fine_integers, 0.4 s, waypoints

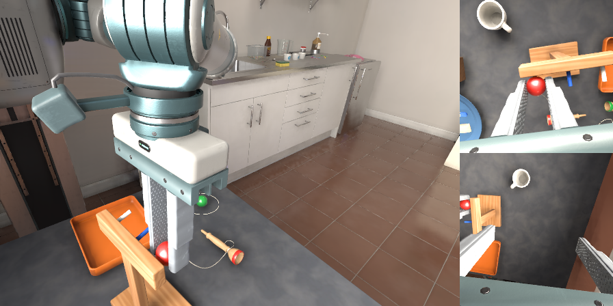R 732 -136 383, 0 0 -100, 0 -100 0, 128. L 732 66 193, 1 -7 -100, -100 -8 0, 28. Camera 932 -38 456, -61 62 -49, 69 72 4
73175,-13593,38304,31409,-4,-40,12800,73186,6610,19262,22755,-20998,768,2823

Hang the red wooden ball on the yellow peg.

73222,-13529,38292,31408,-5,-22,12800,73184,6568,19279,22697,-20907,953,4423
